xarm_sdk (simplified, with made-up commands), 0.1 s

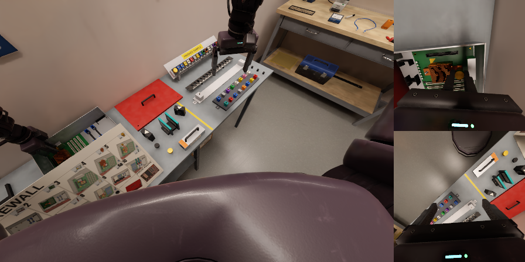R 536 -203 339, 0 0 -100, 0 100 0, 110. L 468 618 65, 0 0 -100, 87 50 0, 21. Base. Camera 121 -9 664, 48 -8 -87, -17 -99 0
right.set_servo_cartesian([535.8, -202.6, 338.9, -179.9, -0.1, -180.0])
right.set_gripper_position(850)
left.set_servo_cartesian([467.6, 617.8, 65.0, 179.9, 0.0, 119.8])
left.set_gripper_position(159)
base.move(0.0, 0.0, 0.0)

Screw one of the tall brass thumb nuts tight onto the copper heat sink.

right.set_servo_cartesian([536.0, -202.8, 338.7, -180.0, -0.2, -180.0])
left.set_servo_cartesian([468.0, 617.9, 65.5, 180.0, 0.1, 95.0])
left.set_gripper_position(78)
